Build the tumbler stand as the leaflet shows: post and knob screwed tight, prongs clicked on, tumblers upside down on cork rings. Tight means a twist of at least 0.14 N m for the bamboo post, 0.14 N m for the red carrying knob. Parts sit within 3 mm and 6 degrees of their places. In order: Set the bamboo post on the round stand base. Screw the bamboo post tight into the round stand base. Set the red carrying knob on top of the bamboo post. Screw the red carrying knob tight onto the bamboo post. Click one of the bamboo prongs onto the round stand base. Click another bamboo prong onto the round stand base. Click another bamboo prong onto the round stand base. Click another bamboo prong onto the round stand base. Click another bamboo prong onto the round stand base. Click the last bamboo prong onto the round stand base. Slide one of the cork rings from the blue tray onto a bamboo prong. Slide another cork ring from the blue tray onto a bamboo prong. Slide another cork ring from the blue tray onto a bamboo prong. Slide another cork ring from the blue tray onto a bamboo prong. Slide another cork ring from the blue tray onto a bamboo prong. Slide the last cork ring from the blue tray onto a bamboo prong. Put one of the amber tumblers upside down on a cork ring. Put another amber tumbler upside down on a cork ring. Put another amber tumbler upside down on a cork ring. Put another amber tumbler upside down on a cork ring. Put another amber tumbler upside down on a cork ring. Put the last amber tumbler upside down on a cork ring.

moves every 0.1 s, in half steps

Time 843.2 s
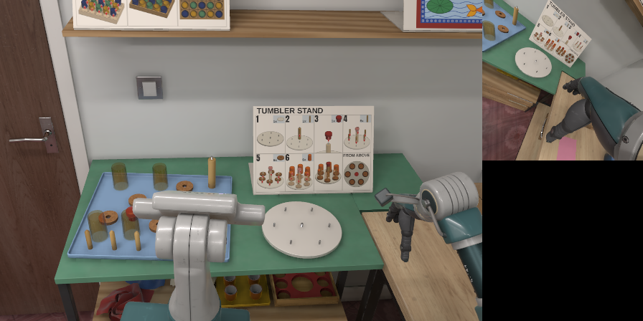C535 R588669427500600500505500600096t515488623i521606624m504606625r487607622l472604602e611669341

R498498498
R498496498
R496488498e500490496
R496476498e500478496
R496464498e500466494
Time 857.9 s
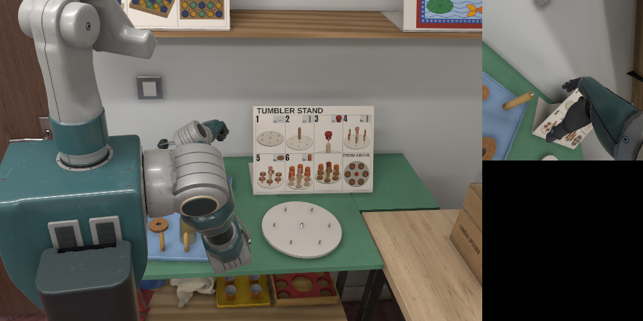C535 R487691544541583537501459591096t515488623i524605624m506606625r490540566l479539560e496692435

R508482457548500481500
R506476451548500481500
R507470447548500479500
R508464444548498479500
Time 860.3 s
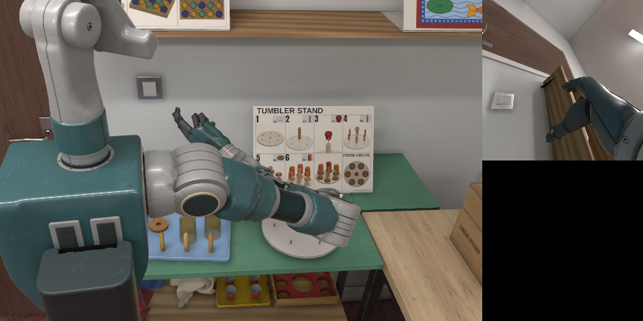C535 R470658529472478593419453464096t515488623i524605624m506606625r490540566l479539560e550659427

hold
hold
hold
R495500493
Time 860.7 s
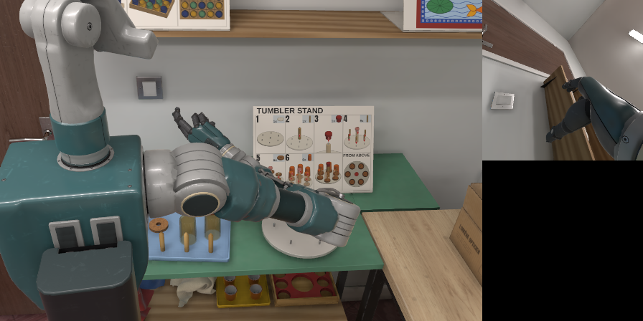C535 R470658529472478593419453464096t515488623i524605624m506606625r490540566l479539560e550659427

R494500494
hold
hold
hold
R474510522500498487500
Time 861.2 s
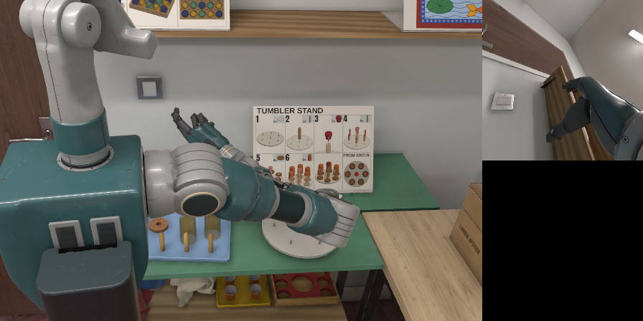C535 R470658529472478593419453464096t515488623i524605624m506606625r490540566l479539560e550660427

R450522550497498473500
R438528564491502469500
R441530561482510472500
R448530552470520476500
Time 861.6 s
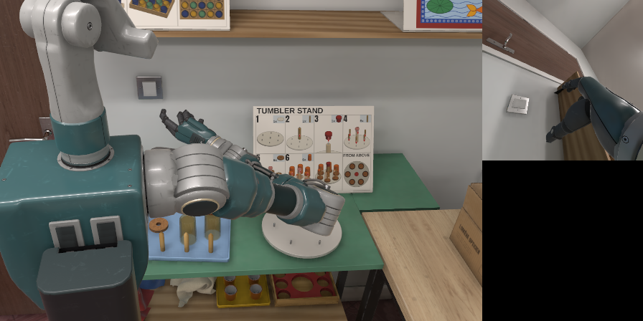C535 R459664541471489595411466469096t515488623i524605624m506606625r490540566l479539560e543661438

R459532546462528482500
R472534540454534489500
R484534538447538495500
R499538534441542502500
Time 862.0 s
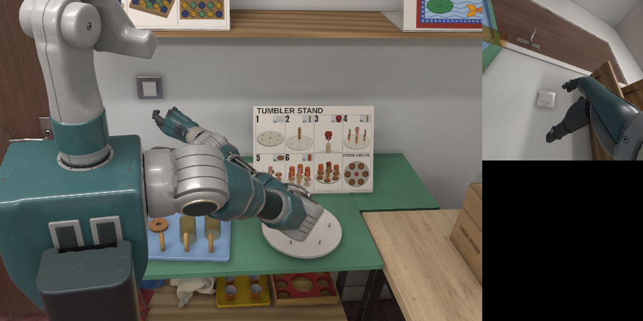C535 R453672551493521597405469500096t515488623i524605624m506606625r490540566l479539560e532671441

R517540530438542509500e408562505
R534544524434542517500e424540512
R546544522432542524500
R555542519433542528500
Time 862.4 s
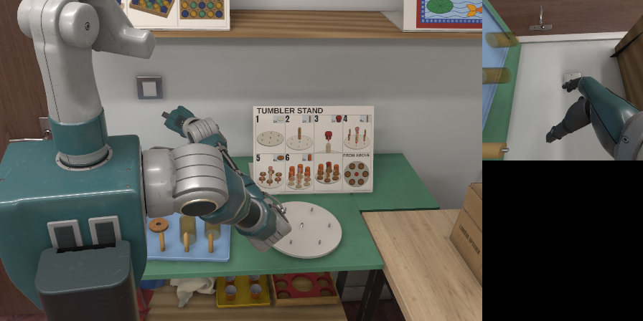C535 R460683557513563577414469541096t515488623i524606624m506606625r490540566l479539560e516680444

R558538515436538529500
R557534512440536528500
R553530507445534526500
R546526503449530522500
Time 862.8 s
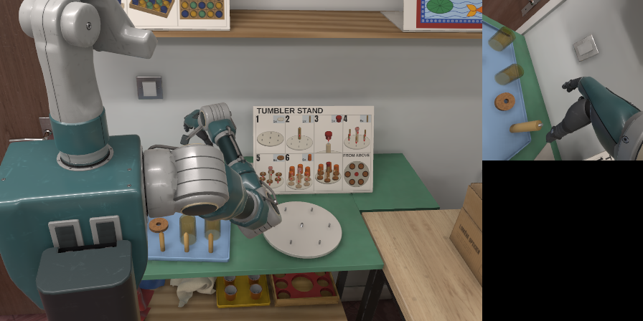C535 R472692559512591539435478572096t515488623i524606624m506606625r490540566l479539560e512677451

R542520500450528522500
R540516499454526520500
R537516496459524517500
R522508496474514509500
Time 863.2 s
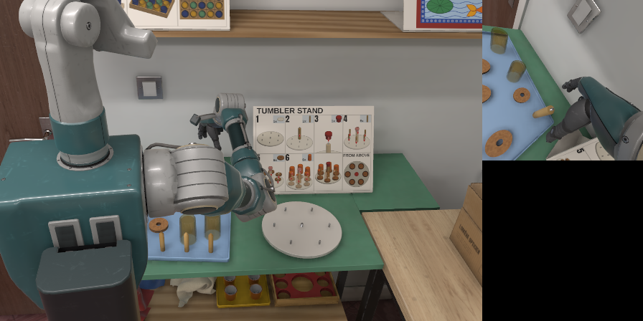C535 R480697558501600505451496587096t515488623i524606624m506606625r490540566l479539560e510671458

hold
hold
hold
R499500496500502500500
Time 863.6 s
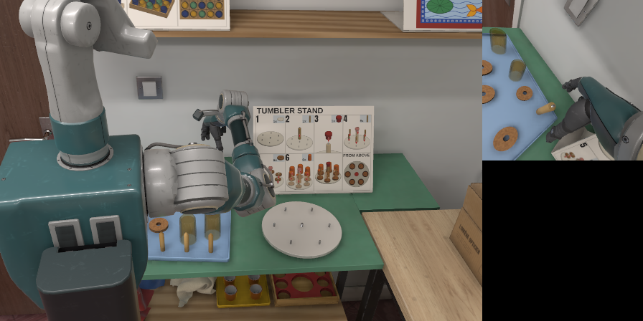C535 R481697558500600500453500588096t515488623i524606624m506606625r490540566l479539560e509669459

hold
R499500496500500500500
R497498499t500503501i500494501m500497500
R494506508500494500500t500508501i500489501m500492500
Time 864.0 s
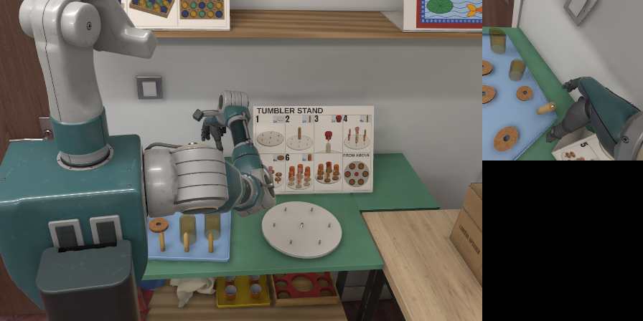C535 R482697558500600500454500589096t515488623i524604625m506606625r490540566l479539560e509670459

R490516520501492497500t500512501i500486501m500488500
R490528520501492497500t500511500i500488500m500488500
R494534513502494499500t500511500i500489500m500488500
R498526501t500513500i500489500m500488500
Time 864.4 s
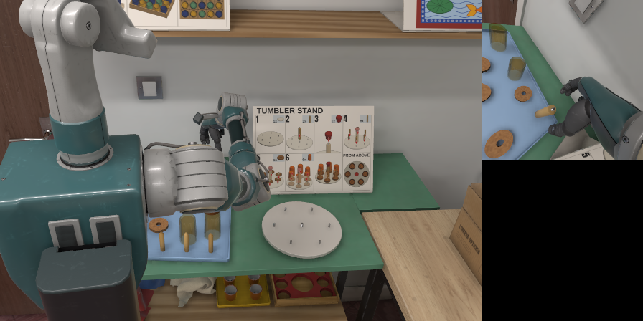C535 R480703563500600500449500586073t515502624i524587625m506591625r490540566l479539560e506668462

R499508496500498500500t500514500i500488500m500488500
Rt500512500i500495500m500488500
Rt500504500i500495500m500495500
Rt500503500m500495500
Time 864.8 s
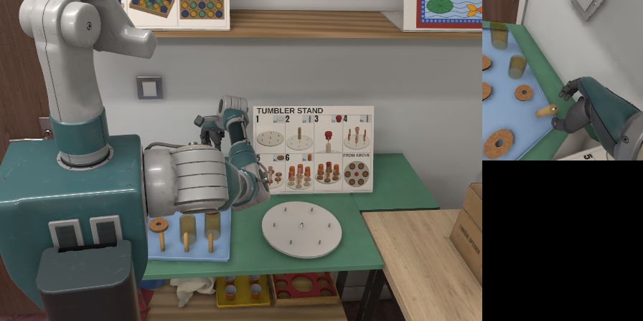C535 R480704562500600500448500586047t515516624i524578626m506578625r490540566l479539560e506668462

Rt500499500i500499500m500499500
Rt500507499i500496499m500495499r500501499l500500499
Rt500501500i500499500m500499500r500501500l500500499
Rt500505500i500497500m500498500
Rt500499500i500501500m500501500l500500501
Ri500501500
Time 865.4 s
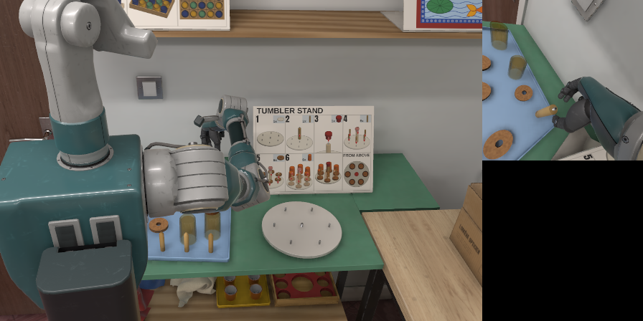C535 R480704562500600500448500586040t515519624i524574625m506575625r490541566l478539560e506668462

hold
Rr500499500
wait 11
R499498498
hold
R499498496
hold
R499502496
R499516498
